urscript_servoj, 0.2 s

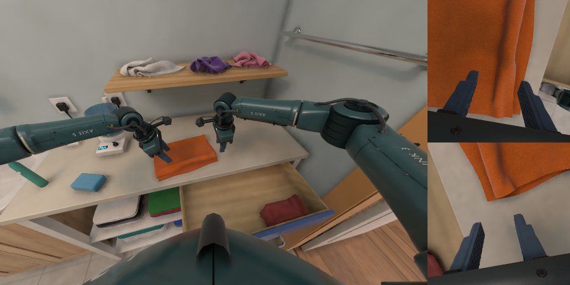R joints 87 14 -97 74 -97 76 -44, 552 -29 981, 15 4 -99, 95 26 15, 40. L joints 83 51 -95 99 -91 61 -25, 507 188 972, 18 -30 -94, -94 -32 -8, 52. Torso joints 472. Base. Head 0 43. Camera 112 0 1405, 73 0 -68, 0 -100 0
servoj([1.5211, 0.2456, -1.6932, 1.2873, -1.6898, 1.3181, -0.7680]) # right
rq_move(163) # right
servoj([1.4519, 0.8892, -1.6604, 1.7193, -1.5966, 1.0576, -0.4432]) # left
rq_move(134) # left
set_torso([0.472])
set_base([0.000, 0.000, 0.0000])
set_head([-0.0014, 0.7491])

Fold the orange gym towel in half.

servoj([1.4365, 0.7860, -1.6561, 1.6283, -1.5843, 1.0663, -0.3943]) # left
set_base([0.000, 0.000, -0.0005])
